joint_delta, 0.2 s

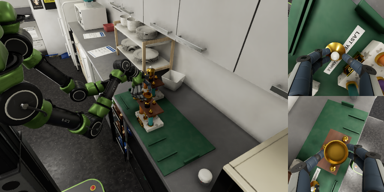R joints -34 29 96 -27 -83 167, 627 4 1226, 23 -44 -86, -88 -48 1, 51, tips 0 -34 145, 12 34 147, -12 34 147. L joints -1 24 78 -19 -66 -149, 676 248 1045, 0 -1 -100, 89 46 0, 30, tips 0 24 145, 12 -23 146, -12 -22 146. Torso joints 827. Base. Camera 240 -701 1856, 36 70 -62, 89 -46 -1

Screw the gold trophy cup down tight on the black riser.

R501497511512499483485t500504500i500497500m500497499 L500499502500500500501t500500500i500500500m500500500
